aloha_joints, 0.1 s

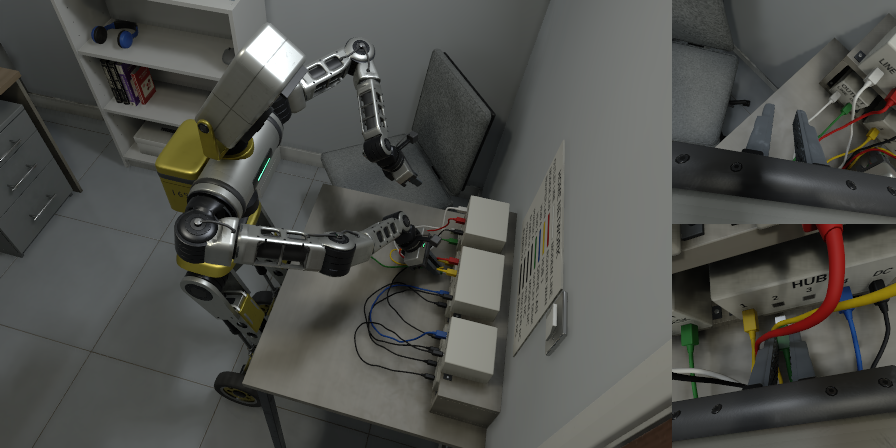R joints 76 -14 -120 53 -133 55 -85, 565 99 46, 65 1 -76, 0 -100 -1, 14. L joints 99 59 -118 126 -138 83 -69, 449 301 181, 53 36 -77, 57 -82 0, 23. Torso joints 426. Base. Camera 493 -754 1285, -16 59 -79, 96 28 1
[1.732, 1.034, -2.062, 2.207, -2.402, 1.447, -1.198, 0.21, 1.328, -0.248, -2.087, 0.923, -2.315, 0.960, -1.476, 0.12, 0.426, 0.000, 0.000, 0.000]

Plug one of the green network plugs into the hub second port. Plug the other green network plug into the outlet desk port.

[1.731, 1.032, -2.062, 2.205, -2.403, 1.446, -1.199, 0.21, 1.325, -0.252, -2.085, 0.907, -2.308, 0.953, -1.490, 0.00, 0.426, 0.000, 0.000, 0.000]
